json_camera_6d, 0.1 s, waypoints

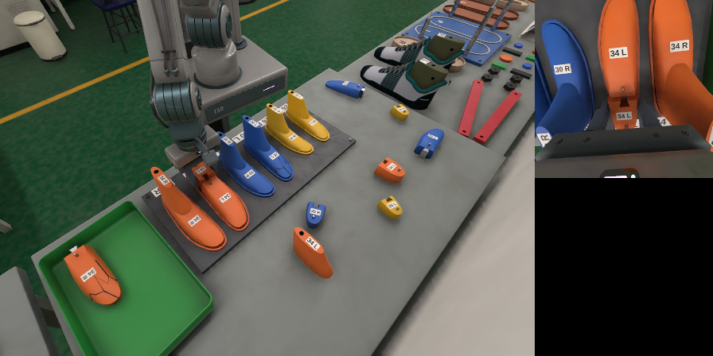R -158 -8 658, 2 59 81, -74 55 -39, 49. Base. Camera 563, -1 -59 -81
{"arm": {"position": [-0.158, -0.008, 0.658], "rotation": [0.678, 0.585, -0.446, -0.735, 0.554, -0.391], "gripper": 0.049}, "base": [0.000, 0.000, 0.000]}

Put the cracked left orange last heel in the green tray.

{"arm": {"position": [-0.162, -0.035, 0.616], "rotation": [0.672, 0.597, -0.439, -0.741, 0.546, -0.392], "gripper": 0.039}, "base": [0.000, 0.000, 0.000]}
